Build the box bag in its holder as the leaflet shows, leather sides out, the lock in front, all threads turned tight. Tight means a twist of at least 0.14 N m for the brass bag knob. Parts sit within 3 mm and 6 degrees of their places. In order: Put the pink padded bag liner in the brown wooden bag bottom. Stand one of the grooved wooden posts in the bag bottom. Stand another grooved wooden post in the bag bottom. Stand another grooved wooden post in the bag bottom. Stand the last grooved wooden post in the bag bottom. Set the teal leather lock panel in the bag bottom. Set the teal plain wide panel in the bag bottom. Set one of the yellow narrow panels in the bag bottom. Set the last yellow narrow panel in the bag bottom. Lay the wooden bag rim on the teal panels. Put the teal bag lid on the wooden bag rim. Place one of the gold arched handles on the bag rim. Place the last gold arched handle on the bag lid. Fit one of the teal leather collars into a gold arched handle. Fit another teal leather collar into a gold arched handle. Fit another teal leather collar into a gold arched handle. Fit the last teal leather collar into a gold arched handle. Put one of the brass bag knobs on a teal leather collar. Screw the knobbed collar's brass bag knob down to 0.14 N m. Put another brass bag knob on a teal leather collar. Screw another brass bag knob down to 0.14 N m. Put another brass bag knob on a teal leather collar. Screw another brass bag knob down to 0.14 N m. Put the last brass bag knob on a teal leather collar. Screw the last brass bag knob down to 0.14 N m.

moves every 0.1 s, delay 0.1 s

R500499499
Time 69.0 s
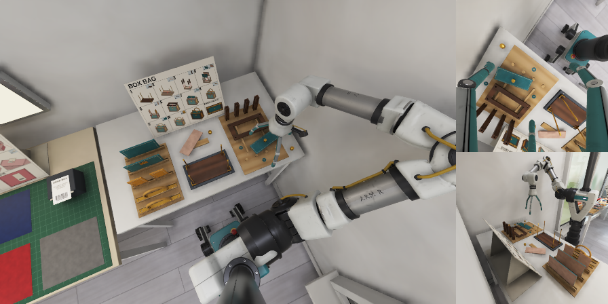C569 R549690332500600500413500450175t500404700i583548700m417548700e611583276

R500497498
R500493498e502496500
R499486498e502489499
R499479498501500500500e502481499
R500473498e502477499
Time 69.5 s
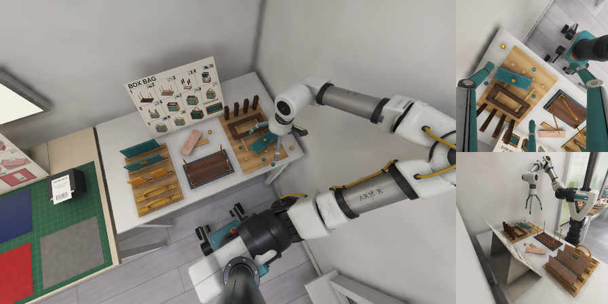C569 R549690333500600500413500450175t500404700i583548700m417548700e610583277

R500468498e502474498
R500468498e502473499
R499469498e502473500
R499471499e502474501
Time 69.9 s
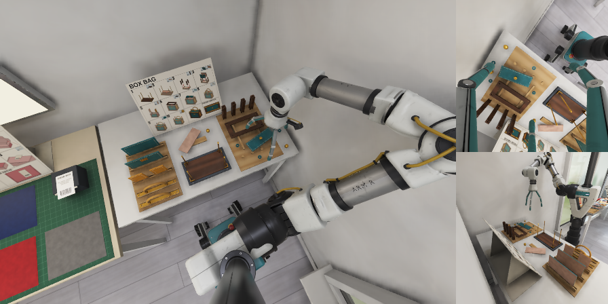C569 R545688340500600500413500450175t500404700i583548700m417548700e606582283

R499473499e502475502
R500473499e502475501
R499474499e502475501
R499473499e502475501
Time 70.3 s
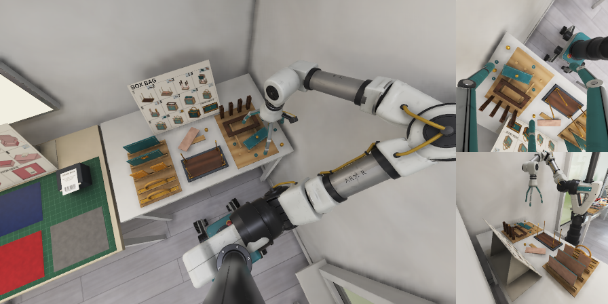C569 R542688345500600500413500450175t500404700i583548700m417548700e603581289

R499473499e502475502
R499472499e502474501
R499472499e502474501
R499473499e502475501
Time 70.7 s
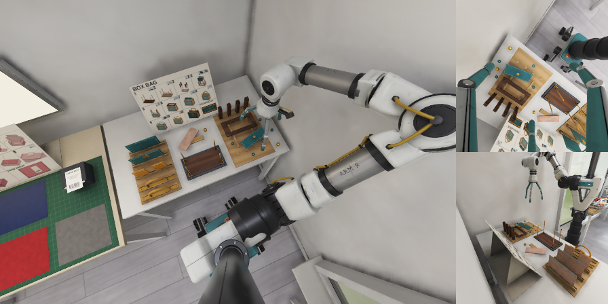C569 R539688350500600500413500450175t500404700i583548700m417548700e600581293

R499473499e502475501
R499474499e502475502
R500473499e502474501
R500472498e502474501
